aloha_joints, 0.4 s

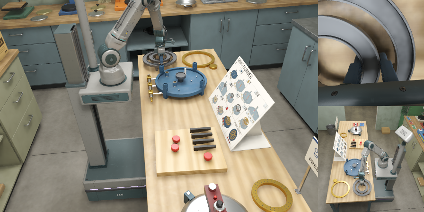R joints -18 36 31 122 -35 32 70, 366 288 39, 0 -2 -100, 8 -100 2, 29. Torso joints 555. Base. Camera 313 -1391 922, 1 80 -60, 100 -5 -5
[-0.318, 0.621, 0.533, 2.125, -0.609, 0.563, 1.220, 0.26, 0.555, 0.000, 0.000, 0.000]

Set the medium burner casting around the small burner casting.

[-0.176, 0.481, 0.662, 2.128, -0.474, 0.678, 1.088, 0.00, 0.556, 0.000, 0.000, 0.000]
